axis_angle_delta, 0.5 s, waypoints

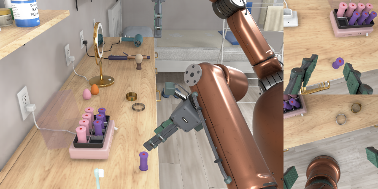R 624 -284 1169, 0 0 -100, 0 -100 0, 138. L 629 112 965, 55 -31 -78, -43 -90 5, 60. Camera 651 721 1410, 3 -89 -45, -100 -3 0

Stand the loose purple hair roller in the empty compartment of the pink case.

right position: 0.0 0.0 0.0; rotation: 0.92 0.38 0.01 0.1
left position: 3.1 -7.1 -6.6; rotation: 0.59 0.79 -0.15 18.1
